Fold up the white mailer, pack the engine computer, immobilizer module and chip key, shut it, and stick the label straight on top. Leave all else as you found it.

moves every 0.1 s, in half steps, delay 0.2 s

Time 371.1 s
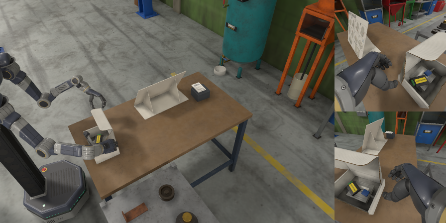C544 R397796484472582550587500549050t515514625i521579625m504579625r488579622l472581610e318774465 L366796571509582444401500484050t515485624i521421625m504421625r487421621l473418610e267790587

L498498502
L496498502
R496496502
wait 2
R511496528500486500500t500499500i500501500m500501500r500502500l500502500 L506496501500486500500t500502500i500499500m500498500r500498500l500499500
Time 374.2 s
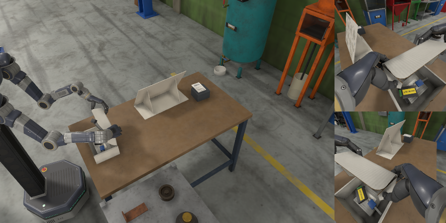C544 R399794507460583540572502569052t515514624i521580625m505580625r488580622l472582610e327767472 L373794552512583445403498476051t515487625i521420625m504420625r487420621l473418610e271788582

R470534484493500509500t500496500 L469534486495500511500
R466540484498500502500i500501500 L466540482498500502500t501503500
R462542483503500492500t500495500i500503500m500504500r500503500l501503500 L464540481505500493500t501505500i500497500m500496500r500496500l500496499
R467534486506500487500t500495500i500504500m500504500r500504500 L470534484510500487500i500497500
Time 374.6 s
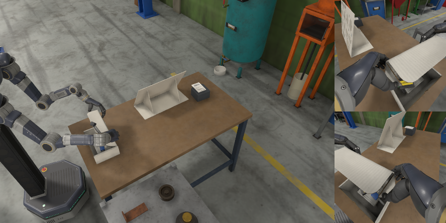C544 R393801502456582536572508569059t515509624i521584625m504584625r488584622l472586610e323771471 L367801550507582443403492476060t515491624i521416625m504416625r487417621l473414610e266790582

R477524491504500482500m500503500r500503500 L479524487514500488500t501503500i500497500l500498500
R482520496502500480500 L483520490516500488500l500499500
R482522496502500480500 L485522490516500488500
R482522496502500480500 L487524492516500488500t500499500i500501500r500502500l500503500
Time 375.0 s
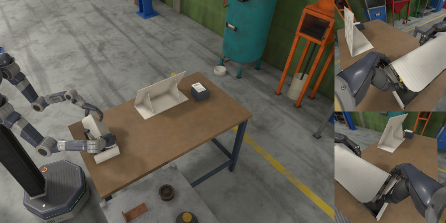C544 R388807500467586539572497569069t515505624i521588625m504589625r488587622l473589609e314780471 L362807547515586451403503476068t515495624i521412625m504412625r487413621l473411609e257794582

R484524496504502480500t501502500i499499500r500498500l500498500 L487524492516498486500t500491500i500504500m500502500r500505500l500505500
R486526496504502480500t501510500i499495500m500498500r500495500l500496500 L487526494514498486500
R486524498504502480500 L487526494514498488500t501492500i500504500m500503500
R490516499t501509500i500495500m500497500r500499500l499498500 L493518495509498493500t501494500i499505500m500504500r500501500l499503500
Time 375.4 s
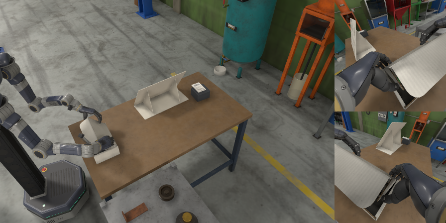C544 R386813499480589542571484568067t515506624i521587625m504589625r488586622l473586609e306786472 L360812546525589461404517476062t514491624i521414625m504412625r487416621l473415609e250796583

R496508500500500496500t501507500i500495500m500496500r500499500l499497500 Lt501494500m500504500
Rt501506500i500495500m500495500l500497500 L498504502500500500500m500504500r500501500
Rl500497500 Lt501497500l500501500
R498500502t501501500i500497500m499497500 Lt501500500i500501500
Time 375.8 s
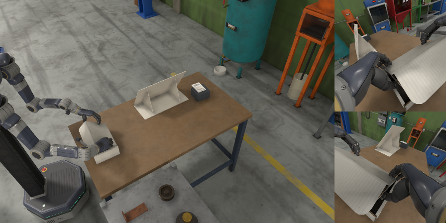C544 R385814499486589543570478568056t514514624i521583625m505586625r488584622l472582609e303788473 L359814545529589465405522477056t514487624i521417625m504414625r487417621l472418609e248796583

Rt501500500i500498500 Lt501501500m499502500
R496500500500500500500t501498500i500499500m499498500 L496498502500498502500t501502500i500499500
R497506492505502489500 L479484504508490501500
R498510486509504479500t501498500 L461464503516482500500t501502500
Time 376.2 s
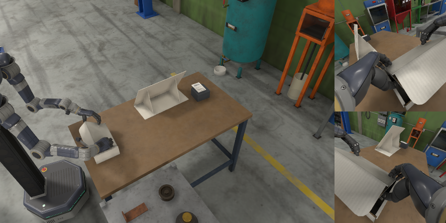C544 R385814499486589543570478568056t514513624i521583625m504586625r488584622l472581609e302788473 L359814546529589465405522476057t514488624i521417625m504414625r487417621l472419609e248796583

R495506487506502483500i500499500m500499500 L447448491518478500500t501503500i500497500m500498500r500496500l500499501
R497502494 L443444475516476504500t501504500m500498500l500492500
L455456456513476506500t501504500m500498500r500496500l501495500
Rt501499500 L477470443513478506500i500499500
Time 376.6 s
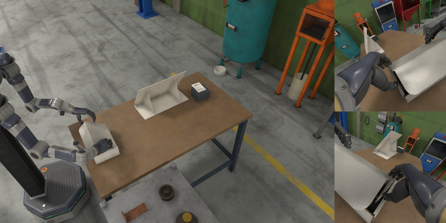C544 R385816497497588547568467566059t514512624i522585625m504586625r488584622l472581609e299790474 L349805544532593481409524465061t514491624i521414625m504414625r487414621l472415610e246797582

Ri499498500 L503492444513480506500l500498500
L524508455511482505500
L533522480505490507500
L534530502
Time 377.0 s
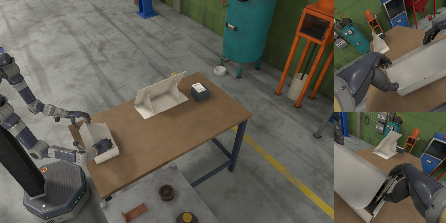C544 R386816497497588547568467566059t515511624i521585625m504586625r488584622l472581609e299790474 L349803533530595495415525454064t515493624i521414625m504414625r487413621l473411609e257793573

L530534516
L526532517498500502500
L524526517t501498500
L522518515498500502500t500497500
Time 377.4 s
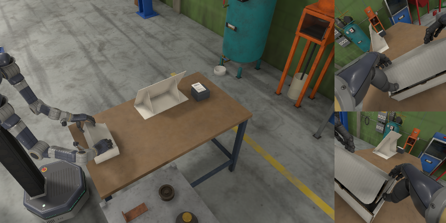C544 R386816497496588547568467566059t514511624i521584625m504586625r488584622l472581609e299790474 L356810535528596495415522453067t515495624i521414625m504413625r487413621l473411609e260792572

L513508510500500502500
Lt500496501m501500501
L500500504t500495501
hold
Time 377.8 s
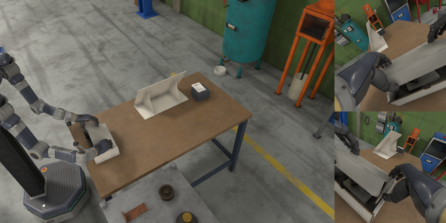C544 R386816497496588547568467566059t514511624i521584625m504586625r488584622l472581609e299790474 L359812536526596495414521453067t515495624i521414625m504413625r487413621l473411609e261791572

Lt500495500
Lm499500499
R498496500 L496502500500500502500t500501500i500495500m499496499r500496500l500496499
R502476484t501499500i500501500m500501500r500501500l500503500 L485516492499500510500m499495499
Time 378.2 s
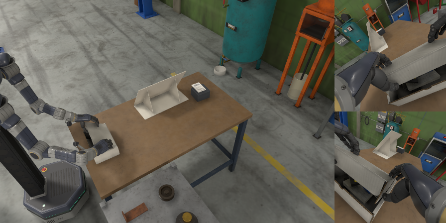C544 R386816497496588547568467566059t514511624i521584625m504586625r488584622l472581609e299790474 L359812536526596495414521453065t515494625i521414625m504413626r487413621l473411609e261791572

R506454466t501496500i500504500m500502500r500504500l500506500 L474530485498500520500t500502500m500495500
R508442455t500494500i500506500m500504500r500506500l501507500 L470538480499500526500t500501500r500499500
R508442451l500507499 L472538478499498526500m500502501
R509442447l500504499 L476534481501498522500t500498500i500501500m500502501r500504501l499500500
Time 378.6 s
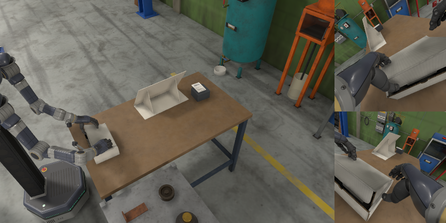C544 R387808490496588547568467566065t515507624i521587625m504588625r488588622l472587609e302787471 L355817534515599494413511453078t515498624i521408625m504402625r487407621l473409608e262790570

R506444450 L479530487502500518500t500491500i500505500m500505500r500501500l499498499
R502464470 L487516494t501484500i500508501m500507501
L492506499t500503500i500499500m500508501
L492486501m500510501r500499500
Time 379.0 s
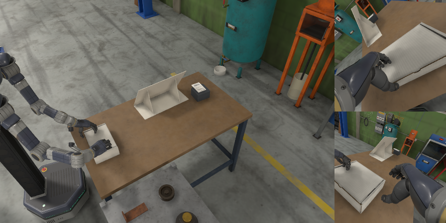C544 R389798480497588547568467566070t515505624i521589625m504589625r488590622l473590609e307783466 L352822531504600496412502452067t515489625i521413626m504401624r487409621l473410609e265788568

L489462505m500511501
L482436516m500504500
L470420529m500499500
L463416536m500497500
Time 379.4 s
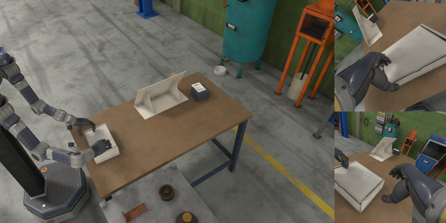C544 R389798481496588547568468566070t515505624i521589625m504589625r488590622l473590609e308783466 L350815533503600495412500452071t515497625i521409625m504411625r487408621l473410609e265789568

L465422536
L479452524
L493482509
R498498500
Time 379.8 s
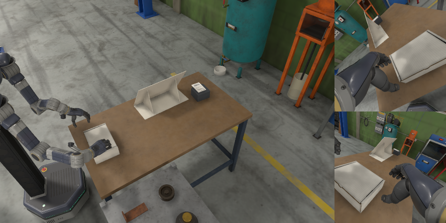C544 R389798481496588547568468566070t515505624i521589625m504589625r488590622l473590609e307783466 L343800539503600495412500452073t515497625i521409625m504409625r487408621l473410609e264789569

hold
hold
B500504495
B500511487
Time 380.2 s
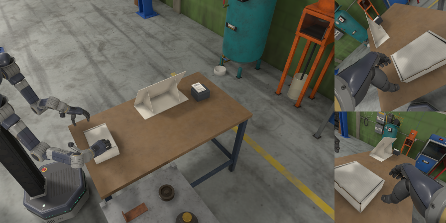C544 R389798480496588547568468566070t515505624i521589625m504589625r488590622l473590609e308783466 L344799539503600495412500452073t515497625i521409625m504409625r487408621l473410609e264789569

B501520477
R495496507500500500500 B502528469
B502535460
B502541452
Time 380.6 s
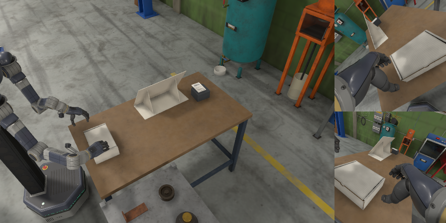C544 R383798478499588548572467561070t515505624i521589625m504589625r488590622l473590609e301783469 L342799539502600495409500458073t515497625i521409625m504409625r487408621l473410609e264789575

B503547444
B504553438
B505558432
B506562428
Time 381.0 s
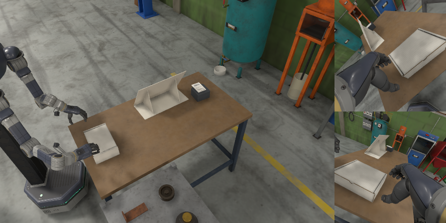C544 R367798474507588547581467548070t515505624i521589625m504589625r488590622l473590609e285783478 L337799541502600495404500473073t515497625i521409625m504409625r487408621l473410609e266789588

B506565424
B506568421
B507569419
B507569419
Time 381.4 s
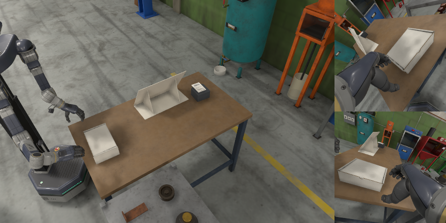C544 R345798472518588544590467529070t515505624i521589625m504589625r488590622l473590609e266783495 L331799545500600495400500496073t515497625i521409625m504409625r487408621l473410609e273789607

B506568420
B506567422
B506565424
B506561428
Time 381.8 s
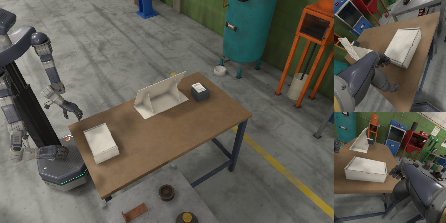C544 R322798476528588539594467506070t515505624i521589625m504589625r488590622l473590609e251783517 L326799550499600495402500520073t515497625i521409625m504409625r487408621l473410609e285789624

B505557433
B504552440
B503546446
B503540453
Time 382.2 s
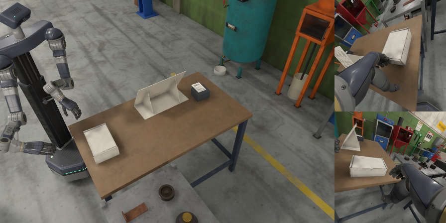C544 R304798484535588532594467487070t515505624i521589625m504589625r488590622l473590609e242782538 L323799555498600495408500540073t515497625i521409625m504409625r487408621l473410609e298789636

B502533461
B501525471
B500518480
B500510489
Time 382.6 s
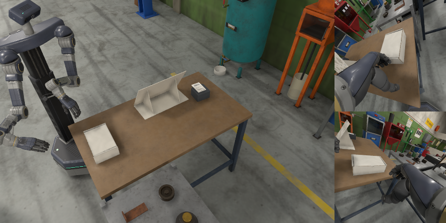C544 R294797490539588528591468475070t515505624i521589625m504589625r488590622l473590609e239783551 L321799558497600495414500551073t515497625i521409625m504409625r487408621l473410609e306789641

B500504496
B501505499
B502512499
B503520499
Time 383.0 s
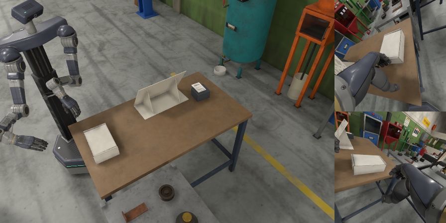C544 R292798491540588527591467473070t515505624i521589625m504589625r488590622l473590609e240783554 L321799559497600495415500552073t515497625i521409625m504409625r487408621l473410609e308789643

B504527499
B506533498
B507539497
B507545497
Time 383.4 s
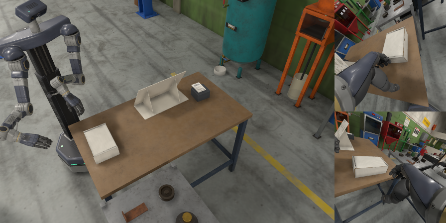C544 R301797498539588527591468473070t515505624i521589625m504589625r488590622l473590609e248783562 L330799566497600495415500553073t515497625i521409625m504409625r487408621l473410609e317789650

B508550497
B509554496
B510558496
B510563496
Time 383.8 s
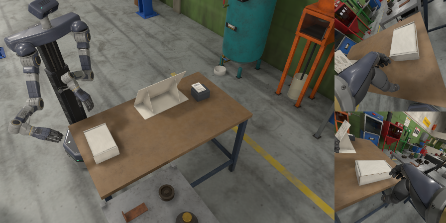C544 R316798511540588526590467472070t515505624i521589625m504589625r488590622l473590609e264783575 L345799579497600495416500554073t515497625i521409625m504409625r487408621l473410609e334789663

B510566496
B511568495
B512570495
B512571495
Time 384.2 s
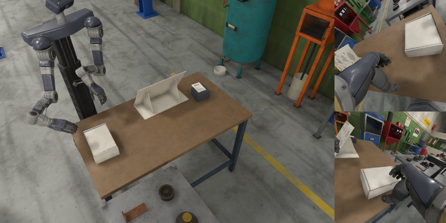C544 R336798529540588526590468471070t515505624i521589625m504589625r488590622l473590609e285783594 L367799596497600495416500555073t515497625i521409625m504409625r487408621l473410609e356789680

B512571495
B511570495
B511570496
B511568496
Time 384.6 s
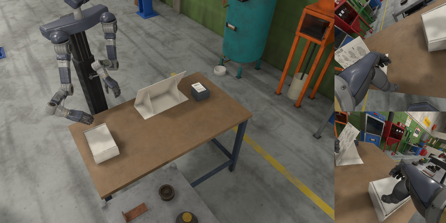C544 R359798548540588525590468469070t515505624i521589625m504589625r488590622l473590609e308783613 L390799615497600495417500556073t515497625i521409625m504409625r487408621l473410609e381789699

B511566495
B510562496
B510559496
B509554496
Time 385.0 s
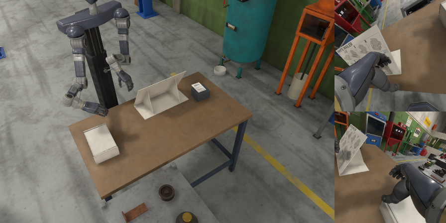C544 R380798565541588525589468468070t515505624i521589625m504589625r488590622l473590609e331783631 L413799632497600495418500557073t515497625i521409625m504409625r487408621l473410609e404789716

B508550496
B507545497
B506539498
B505532498
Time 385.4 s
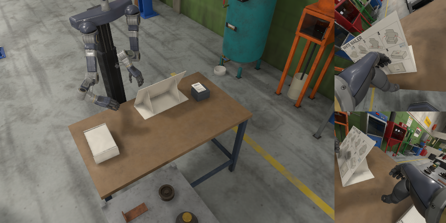C544 R397798578541588524589468467070t515505624i521589625m504589625r488590622l473590609e348783644 L430799644497600495419500558073t515497625i521409625m504409625r487408621l473410609e422789728

B504526498
R496500500 B503520499
B502513499
hold
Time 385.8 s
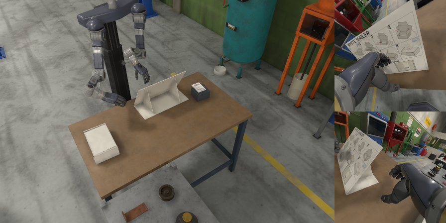C544 R406798585541588524589468467070t515505624i521589625m504589625r488590622l473590609e357783652 L439799651497600495419500559073t515497625i521409625m504409625r487408621l473410609e432789735

hold
hold
hold
hold
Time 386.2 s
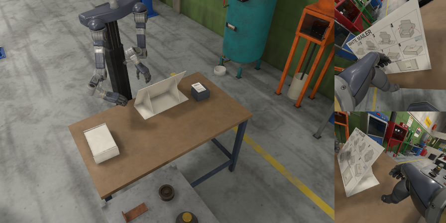C544 R406798586541588524589467467070t515505624i521589625m504589625r488590622l473590609e358783652 L440799651497600496419500559073t515497625i521409625m504409625r487408621l473410609e433789736

hold
R502498504 L537496529495504495500t500494500i500507500m500507500r500507500l500506500
L568492553489510489500t500489500i500512500m500512500r500512500l500511500
L583492563488512486500t500489500i500512500m500512500r500512500l500511500
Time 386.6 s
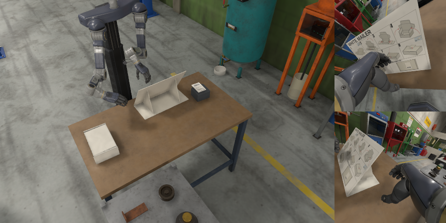C544 R406798586541588524589468467070t515505624i521589625m504589625r488590622l473590609e358783653 L443799653498600494420502560070t515496625i521411625m504410626r487410621l473411609e434790739

L585492563487512488500t500490500i500512500m500512500r500512500l499511500
L585494561487510488500t500490500i500512500m500512500r500512500l500511500
L584494557488510486500t500490500i500510500m500511500r500511500l500505500
L586494551488510486500t500491500i500505500m500506500r500505500l500504500
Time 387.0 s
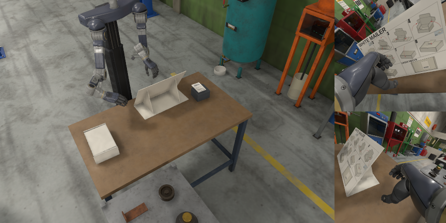C544 R406798586541588524589468467070t515505624i521589625m504589625r488590622l473590609e358782652 L462798666506599484426515566040t515482625i521428625m504427626r487427622l472428609e438796756

L591494545488512486500t500496499i500503499m500502499r500503500
L594496542488512486500t501484495i500510497m500505498
L594498538487510488500t500496499i500502500m500502500
L596498536487510488500t501488497i500505499m500504499
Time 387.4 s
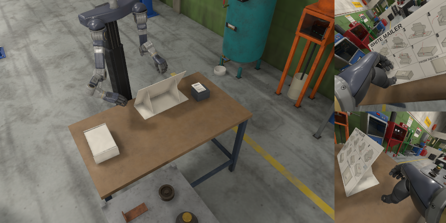C544 R406798586541588524589467467070t515505624i521589625m504589625r488590622l473590609e358782652 L482796675514596474434528570021t515471623i521436624m504434625r487433622l473431609e436798769

L597498532488510486500t499506503i500495502m500498501
L597502530488512486500i500496501
L598506526488512486500t499508502
L599512518486510486500
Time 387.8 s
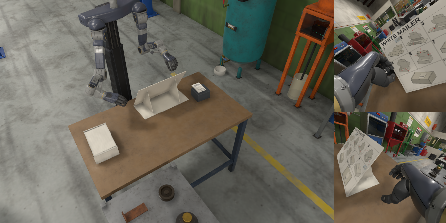C544 R406798586541588524589468467070t515505624i521589625m504589625r488590622l473590609e358782652 L503796681520591465443540572020t515470624i521435625m504435625r487433622l473431609e435798770

L597518512486510486500
L596526504488512486500
L593532495488512486500
L592536491488512486500
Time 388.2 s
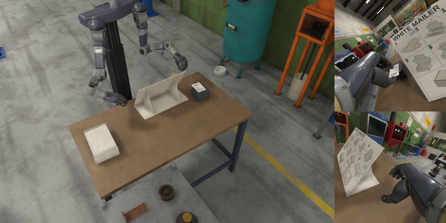C544 R406798586541588524589468467070t515505624i521589625m504589625r488590622l473590609e358782652 L525800683525585454454552572024t515473624i521434625m504434625r487433622l473431609e440797764

L584536490488510486500
L551522494491506491500
hold
L498498502
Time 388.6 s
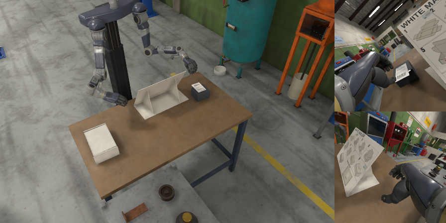C544 R406798586541588524589468467070t515505624i521589625m504589625r488590622l473590609e358782652 L542807680528579445463562570024t515473624i521434625m504434625r487433622l473431609e450795757

hold
L498502500498500500500
L500522496489502495500
L505544495477502487500
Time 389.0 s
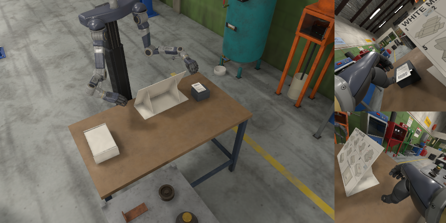C544 R406798586541588524589467467070t515505624i521589625m504589625r488590622l473590609e358783652 L542807680529578445464562569024t515473624i521434625m504434625r487433622l473431609e450795757

L507556495472500484500
L507554495470498484500
L509550493470500484500
L512544487472500484500
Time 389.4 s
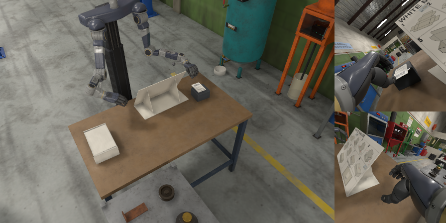C544 R406798586541588524589468467070t515505624i521589625m504589625r488590622l473590609e358782652 L544818678535563431471578556024t515473624i521434625m504434625r487433622l473431609e450795756

L519532474481498490500
L523520462
L519510462
L514506471
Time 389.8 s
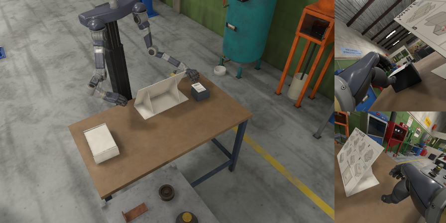C544 R406798586541588524589468467070t515505624i521589625m504589625r488590622l473590609e358782652 L548825672540550423477587544024t515473624i521434625m504434625r487433622l473431609e460790748

L508502485
hold
L498498502500500500500
Lt500495500i500504500m500504500r500504500l500505500
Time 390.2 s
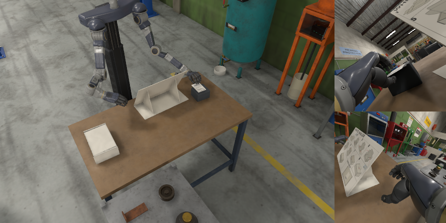C544 R406798586541588524589468467070t515505624i521589625m504589625r488590622l473590609e358783652 L550826667540550423477587544024t515473624i521434625m504434625r487433622l473431609e465787745

Lt500494500i500505500m500505500r500505500
Lt500494500i500505500m500505500r500505500l500506500
Lt500495500i500505500m500505500r500505500l500506500
Lt500496500i500505500m500505500r500505500l500506500
Lt500496500i500505500m500505500r500505500l500506500
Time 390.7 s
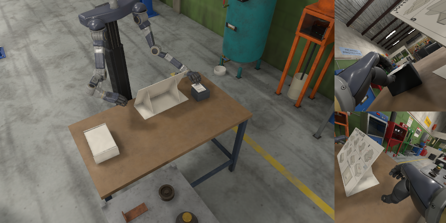C544 R406798586541588524589468467070t515505624i521589625m504589625r488590622l473590609e358783652 L550826667540550423477587544013t515467624i521439625m504439625r487439622l472438609e465787745

Lt500495500i500505500m500505500r500505500l500506500
Lt500495500i500505500m500505500r500505500
Lt500495500i500505500m500505500r500505500
Lt500497499i500502499m500502499r500506500l500504500
